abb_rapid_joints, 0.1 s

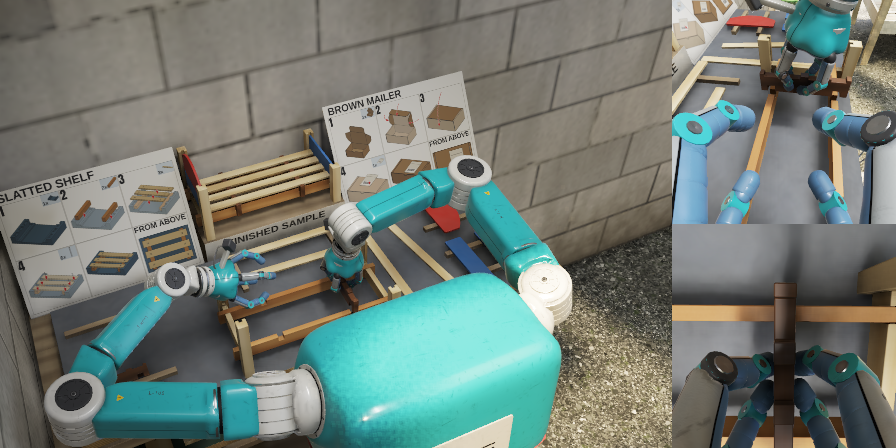R joints 99 28 -71 109 84 -93 -124, 393 -1 106, 25 0 -97, -69 -70 -18, 13, tips 0 -13 123, 14 0 123, 0 13 123, -15 0 122. L joints 52 89 -40 126 -36 41 -99, 389 181 196, 12 -90 -43, -66 -39 64, 55, tips 0 34 123, 35 0 123, 0 -34 123, -34 0 123. Torso joints 345. Base. Camera -669 468 1293, 69 -30 -66, -41 -91 -2
T_ROB_R: MoveAbsJ [98.7,28.0,-70.5,108.5,84.0,-93.4,-124.3], vmax, fine, tool0;
T_ROB_R: g_MoveTo 13.1;
T_ROB_R: Set_thumb [0.0,-13.3,122.7];
T_ROB_R: Set_index [13.6,0.0,122.6];
T_ROB_R: Set_middle [0.0,13.2,122.6];
T_ROB_R: Set_ring [-14.5,0.0,122.1];
T_ROB_L: MoveAbsJ [51.6,89.4,-39.7,125.6,-36.1,40.9,-99.2], vmax, fine, tool0;
T_ROB_L: g_MoveTo 54.9;
T_ROB_L: Set_thumb [0.0,34.1,122.8];
T_ROB_L: Set_index [34.6,0.0,123.4];
T_ROB_L: Set_middle [0.0,-34.1,123.2];
T_ROB_L: Set_ring [-34.4,0.0,123.4];
Set_torso [345.2];
Set_base [0.0,0.0,0.0];

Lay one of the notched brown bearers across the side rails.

T_ROB_R: MoveAbsJ [98.2,28.1,-70.9,109.4,82.9,-92.7,-123.8], vmax, fine, tool0;
T_ROB_R: g_MoveTo 0.5;
T_ROB_R: Set_thumb [0.0,8.1,108.9];
T_ROB_R: Set_index [-15.4,-3.0,102.6];
T_ROB_R: Set_middle [0.0,-14.8,101.6];
T_ROB_R: Set_ring [14.5,-3.0,101.1];
T_ROB_L: MoveAbsJ [51.5,89.4,-39.6,125.6,-36.0,40.9,-99.2], vmax, fine, tool0;
T_ROB_L: Set_thumb [0.0,34.2,122.8];
T_ROB_L: Set_index [34.3,0.0,123.4];
T_ROB_L: Set_middle [0.0,-34.0,123.5];
T_ROB_L: Set_ring [-34.1,0.0,123.3];
Set_base [-0.1,0.0,0.0];
